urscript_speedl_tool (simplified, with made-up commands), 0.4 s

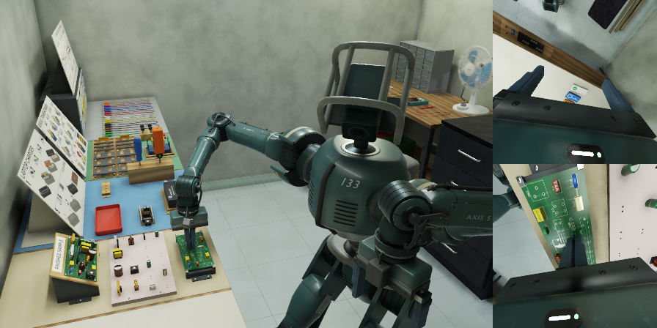R -175 831 1158, 0 100 -1, -96 0 -29, 3. L 238 549 575, 0 100 0, 56 0 -83, 110. Base. Camera 865, 0 43 90, 100 0 0

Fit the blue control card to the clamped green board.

right: speedl(in_tool([0.001, 0.000, 0.006, 0.00, 0.00, 0.00]), a=5)
right: rq_move(255)
left: speedl(in_tool([0.000, 0.000, 0.000, 0.00, 0.00, 0.00]), a=5)
left: rq_move(0)
set_base([0.000, 0.000, 0.000])
